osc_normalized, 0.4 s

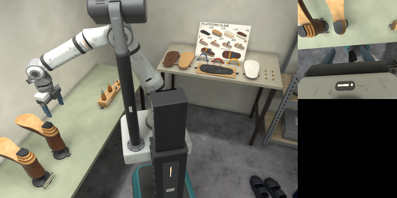R 54 506 348, 0 0 -100, 88 -47 -1, 79. Base. Camera -762 141 1037, 75 -8 -66, -15 -99 -5

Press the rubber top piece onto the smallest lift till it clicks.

done
